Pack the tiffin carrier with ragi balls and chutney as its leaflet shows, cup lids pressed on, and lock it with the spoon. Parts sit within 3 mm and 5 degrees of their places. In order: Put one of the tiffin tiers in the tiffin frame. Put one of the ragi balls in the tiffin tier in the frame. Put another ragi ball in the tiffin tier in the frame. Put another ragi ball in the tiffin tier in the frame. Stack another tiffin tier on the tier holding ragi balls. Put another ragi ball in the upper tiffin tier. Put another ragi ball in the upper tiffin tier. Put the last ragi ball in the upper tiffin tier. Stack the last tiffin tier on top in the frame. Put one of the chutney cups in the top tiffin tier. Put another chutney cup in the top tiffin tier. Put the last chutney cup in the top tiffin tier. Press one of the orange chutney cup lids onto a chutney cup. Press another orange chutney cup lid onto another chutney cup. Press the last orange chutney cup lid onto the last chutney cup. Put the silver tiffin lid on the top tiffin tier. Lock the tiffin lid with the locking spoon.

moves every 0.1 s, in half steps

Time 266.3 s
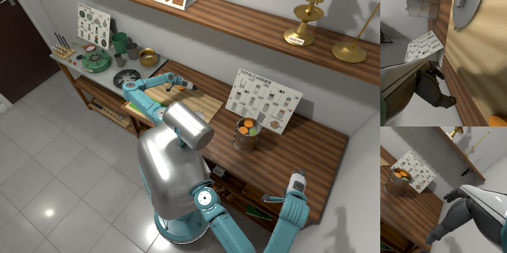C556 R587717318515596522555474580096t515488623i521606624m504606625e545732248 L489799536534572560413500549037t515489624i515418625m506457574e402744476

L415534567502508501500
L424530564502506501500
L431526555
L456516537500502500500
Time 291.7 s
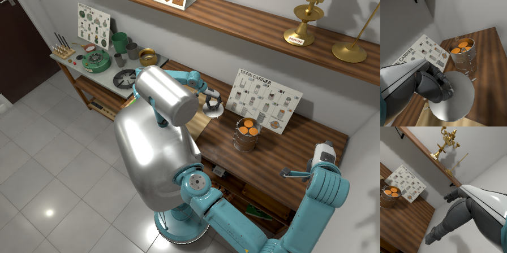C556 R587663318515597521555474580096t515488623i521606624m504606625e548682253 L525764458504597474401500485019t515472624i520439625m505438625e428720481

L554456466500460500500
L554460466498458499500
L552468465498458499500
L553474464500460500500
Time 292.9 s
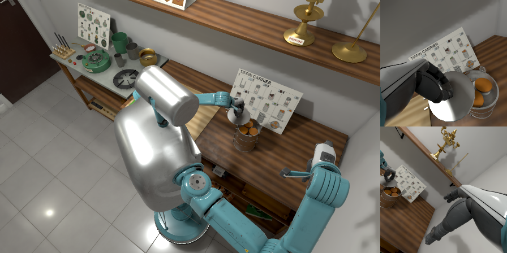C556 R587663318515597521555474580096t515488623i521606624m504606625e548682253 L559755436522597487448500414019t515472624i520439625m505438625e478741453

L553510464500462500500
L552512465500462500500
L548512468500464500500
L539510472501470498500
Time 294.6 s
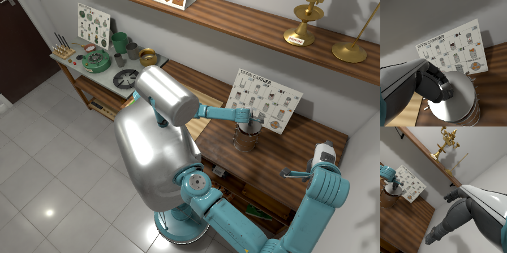C556 R587663318515597521555474580096t515488623i521606624m504606625e547682253 L573763427526597496482500402019t515472624i520439625m505438625e493739434

L500522500
L500520500
L500516500
L501516498
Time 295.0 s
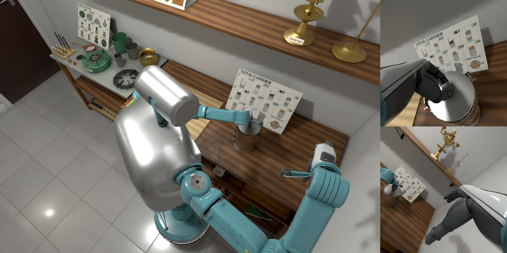C556 R587663318515597521555474580096t515488623i521606624m504606625e547682253 L573767427526597496482500402019t515472624i520439625m505438625e492740434

L500516500
hold
L500502500t503481494i500512496m499507497
hold
hold
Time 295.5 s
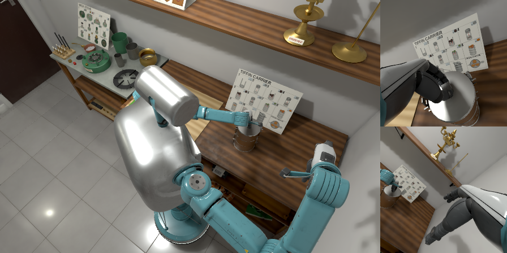C556 R587663318515597521555474580096t515488623i521606624m504606625e547682253 L573769427526597496482501402019t515472624i521439625m503438625e491740434

Lt501490498i500506498m501504499
Lt499500500i499500500m501500500
Lt500501500i500499500m501499500
Lt500501500i500498500m500498500
Lt500502500i500498500m500498500
Lt500502500i500497500m500497500
Lt500507500i500492500m500490500
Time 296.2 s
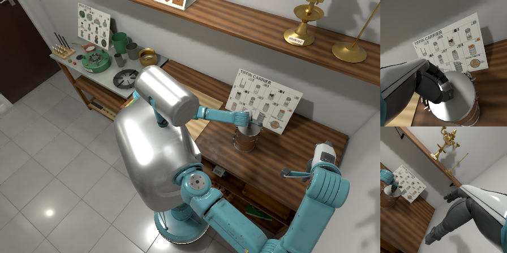C556 R587663318515597521555474580096t515488623i521606624m504606625e547682253 L573769427526597496482500402025t515475624i521435626m504436626e491740434

Lt500505500m500489500
Lt500502500i500494500m500490499
Lm500494499
Lm500499500
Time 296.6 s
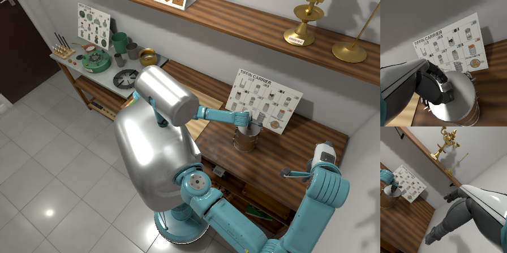C556 R587663318515597521555474580096t515488623i521606624m504606625e547682253 L573769427526597496482500402038t515479624i521428626m504424625e491740434

Lm500503501
hold
Lm500503500
hold
L500496500
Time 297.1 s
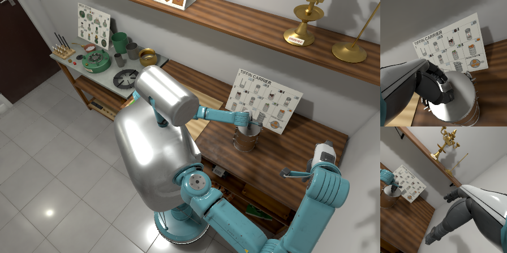C556 R587663318515597521555474580096t515488623i521606624m504606625e547682253 L573769427526597496482500402036t515479624i521428626m504427625e491740434

L498474499
L497450501500502500500
L486448508503512502500
L474462517507526504500
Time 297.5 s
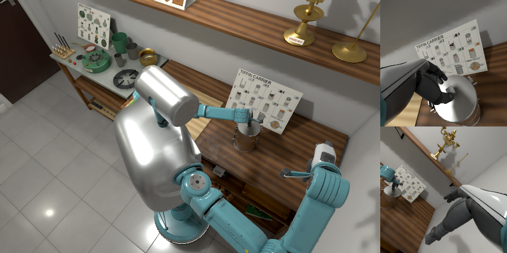C556 R587663318515597521555474580096t515488623i521606624m504606625e547682253 L573762427526597495480501402036t515479624i521428626m504427625e492739436

L466474522507534504500
L463482520507536504500e464502558
L463486520509536505500
L463486520509536505500
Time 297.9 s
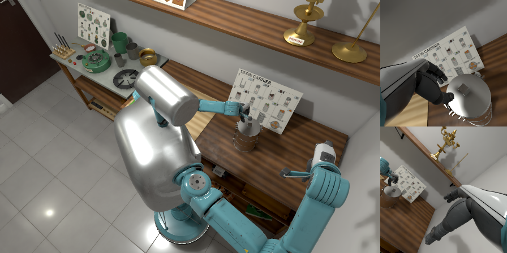C556 R587663318515597522555474580096t515488623i521606624m504606625e547682253 L565757432522598495454506411036t515478624i521428626m504427625e485740447

L462486522508536507500
L462486522508536507500
L461484524509536505500
L458484524509536505500
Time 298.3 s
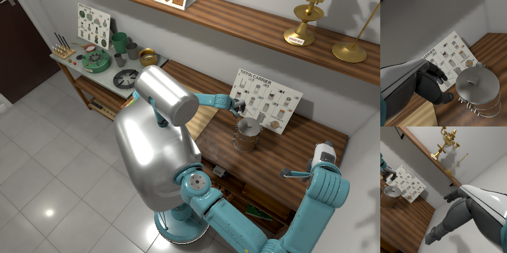C556 R587663318515597522555474580096t515488623i521606624m504606625e547682253 L556753437517599497432509427036t515478624i521428626m504427625e476739458

L454482524507536504500
L450480527507538504500
L445480531510538503500e433468561
L442478533510536503500
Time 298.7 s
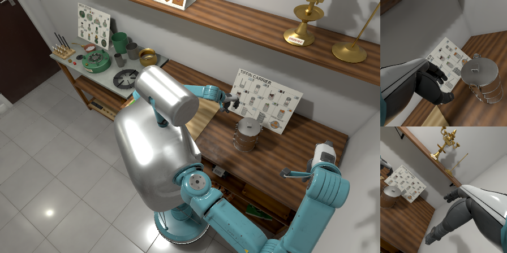C556 R587663318515597522555474580096t515488623i521606624m504606625e547682253 L546749443514599499415511449036t515478624i521428626m504427625e463734470

L433472540508536502500
L426466545506534501500
L423456553507528500500
L429444556507522500500
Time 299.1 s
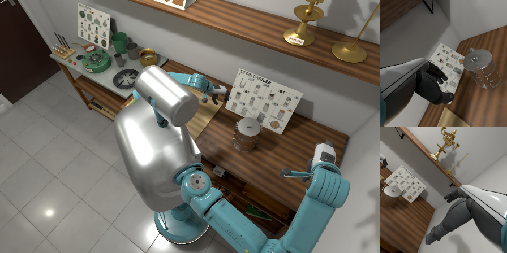C556 R587663318515597522555474580096t515488623i521606624m504606625e547682253 L531742452513599502405513471036t515478624i521428626m504427625e443722482

L441432558504514500500
L454422559
L466416559500496500500
L472412557500490500500
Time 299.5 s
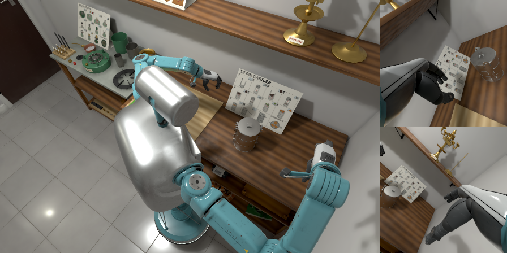C556 R587663318515597522555474580096t515488623i521606624m504606625e547682253 L521726465514599503404514477036t515478624i521428626m504427625e426701488

L469410554499488502500
L464410551499486502500
L454412543500482500500e441392482
L448412535500480500500e430378465
